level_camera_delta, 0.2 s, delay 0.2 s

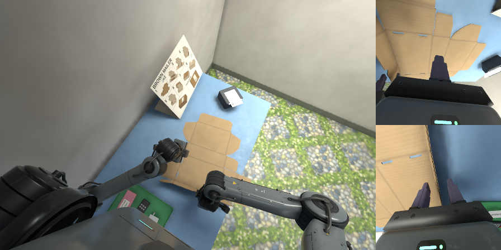R 82 804 -70, 2 100 -2, -32 -1 -95, 44. L -20 717 138, 24 96 17, 33 -24 91, 0. Base. Camera 1673, 0 93 36, 100 0 0

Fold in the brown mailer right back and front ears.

R498480495500500500528 L500500501500500500501 B500500500
